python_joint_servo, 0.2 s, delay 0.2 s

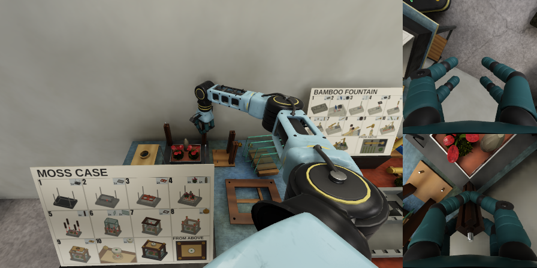R joints 75 56 -82 68 84 -82 2, 548 -415 137, 1 0 -100, 99 17 1, 0, tips 19 -4 130, 19 5 130, -19 5 130, -19 -6 130. L joints 121 77 -120 104 -83 89 110, 444 393 252, 1 0 -100, 10 100 0, 36, tips 19 26 131, 19 -26 131, -19 -26 131, -19 26 131. Torso joints 752. Base. Head -39 44. Camera 118 -52 656, 56 -45 -70, -62 -78 0
right.servo_j([1.311, 0.977, -1.428, 1.183, 1.460, -1.432, 0.037])
right.gripper.move(0.000)
right.move_thumb(0.019, -0.004, 0.130)
right.move_index(0.019, 0.005, 0.130)
right.move_middle(-0.019, 0.005, 0.130)
right.move_ring(-0.019, -0.006, 0.130)
left.servo_j([2.116, 1.336, -2.087, 1.808, -1.452, 1.551, 1.912])
left.gripper.move(0.036)
left.move_thumb(0.019, 0.026, 0.131)
left.move_index(0.019, -0.026, 0.131)
left.move_middle(-0.019, -0.026, 0.131)
left.move_ring(-0.019, 0.026, 0.131)
torso.move(0.752)
base.move(0.000, 0.000, 0.000)
head.move(-0.675, 0.769)

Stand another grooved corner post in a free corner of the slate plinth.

right.servo_j([1.299, 0.969, -1.428, 1.168, 1.457, -1.418, 0.030])
right.move_thumb(0.017, 0.010, 0.123)
right.move_index(0.021, -0.019, 0.114)
right.move_middle(-0.017, -0.020, 0.113)
right.move_ring(-0.017, 0.020, 0.112)
left.servo_j([2.114, 1.329, -2.088, 1.800, -1.449, 1.549, 1.911])
left.move_ring(-0.019, 0.025, 0.131)
